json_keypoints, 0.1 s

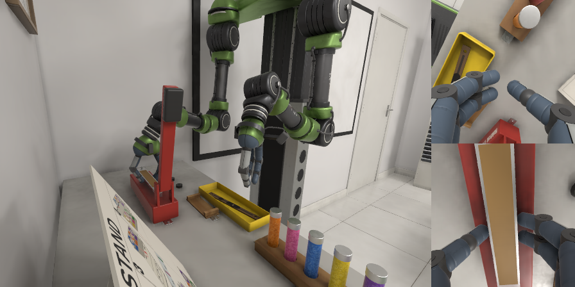R 510 -142 880, 0 -1 -100, -99 16 0, 32, tips 0 -25 145, 12 24 146, -12 24 146. L 414 225 967, 0 0 -100, 94 34 0, 9, tips 0 13 145, 12 -12 146, -12 -13 146. Base. Camera 818 529 1176, -67 -71 -23, -73 68 2
{"right": {"points": [510.5, -140.8, 1000.2, 535.7, -145.8, 880.2, 484.7, -137.4, 880.2], "thumb": [0.0, -24.8, 144.8], "index": [11.5, 24.1, 146.1], "middle": [-11.5, 24.0, 146.4]}, "left": {"points": [414.4, 224.6, 1087.1, 428.0, 229.7, 967.1, 400.8, 219.7, 967.1], "thumb": [0.0, 13.5, 145.0], "index": [11.5, -12.4, 146.1], "middle": [-11.5, -12.9, 146.4]}, "base": [0.0, 0.0, 0.000]}

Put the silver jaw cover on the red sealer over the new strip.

{"right": {"points": [510.8, -141.5, 1009.5, 541.4, -147.0, 889.3, 478.2, -136.6, 889.8], "thumb": [0.0, -32.8, 144.8], "index": [11.5, 31.1, 146.1], "middle": [-11.5, 32.0, 146.4]}, "left": {"points": [414.3, 224.6, 1087.3, 428.0, 229.7, 967.3, 400.6, 219.7, 967.3], "thumb": [0.0, 13.7, 145.1], "index": [11.5, -12.7, 146.2], "middle": [-11.5, -13.2, 146.0]}}
